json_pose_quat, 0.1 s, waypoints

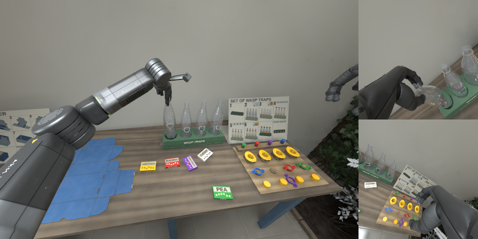R 378 -441 481, 0 0 -100, 100 -8 0, 52, tips 15 13 124, 24 80 125, 7 80 125, -10 40 66, -21 39 59. L 654 57 339, 14 0 -99, -99 -1 -14, 22, tips 15 -27 124, 24 -63 125, 6 -64 126, -10 -43 56, -22 -42 51. Base. Head 0 36. Camera 83 -3 644, 80 0 -59, 0 -100 0
{"right": {"position": [0.378, -0.441, 0.481], "rotation": [0.001, -0.736, -0.677, 0.000], "gripper": 0.052, "thumb": [0.015, 0.013, 0.124], "index": [0.024, 0.080, 0.125], "middle": [0.007, 0.080, 0.125], "ring": [-0.010, 0.040, 0.066], "little": [-0.021, 0.039, 0.059]}, "left": {"position": [0.654, 0.057, 0.339], "rotation": [0.048, -0.710, 0.700, -0.050], "gripper": 0.022, "thumb": [0.015, -0.027, 0.124], "index": [0.024, -0.063, 0.125], "middle": [0.006, -0.064, 0.126], "ring": [-0.010, -0.043, 0.056], "little": [-0.022, -0.042, 0.051]}, "base": [0.000, 0.000, 0.000], "head": [0.002, 0.627]}

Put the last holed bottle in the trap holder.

{"right": {"rotation": [0.003, -0.740, -0.673, -0.001]}, "left": {"position": [0.650, 0.057, 0.330], "gripper": 0.007, "thumb": [0.015, -0.035, 0.122], "index": [0.024, -0.059, 0.124], "middle": [0.006, -0.059, 0.124], "little": [-0.021, -0.041, 0.052]}, "head": [0.004, 0.629]}
